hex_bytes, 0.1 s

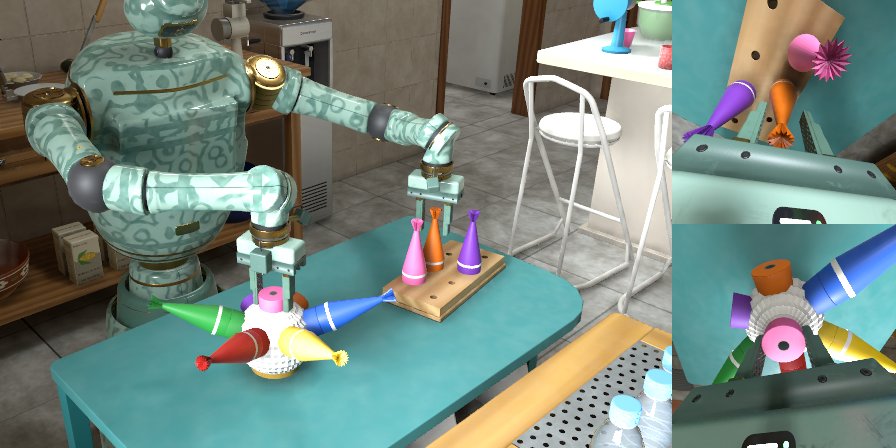R -109 664 1106, 0 100 1, 91 0 -42, 50. L 215 676 1437, 1 100 1, -91 1 42, 47. Base. Camera 803, 0 42 91, 100 0 0

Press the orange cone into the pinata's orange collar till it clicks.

8067F58048008008009997FE804846800800800949800800800
